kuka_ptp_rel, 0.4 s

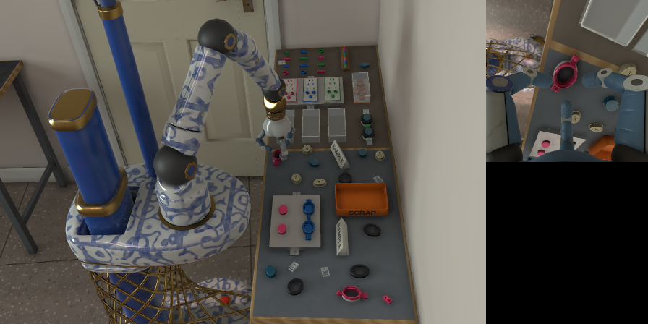R joints -60 37 -5 114 6 30 61, 293 349 792, 0 -1 -100, 99 -16 0, 47, tips 0 -31 132, 27 16 133, -28 15 133. Torso joints 500. Base. Camera 447 -1066 2035, -14 73 -67, 99 10 -11

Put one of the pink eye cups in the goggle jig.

PTP_REL {A1 -0.04, A2 3.58, A3 0.40, A4 -0.92, A5 0.47, A6 -2.66, A7 0.25}
GRIP(46.9)
